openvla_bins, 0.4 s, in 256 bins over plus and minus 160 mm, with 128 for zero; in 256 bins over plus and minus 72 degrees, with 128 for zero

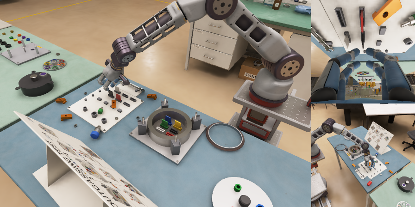R -230 -93 1016, -43 44 78, -60 51 -62, 13, tips 18 -15 147, 18 14 147, -18 15 147, -18 -15 147. Base. Camera 665, 2 -77 -64

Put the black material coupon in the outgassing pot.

127 130 130 128 128 128 26 128 128 128 128 128 128 128 128 128 128 128 128 128 128 128
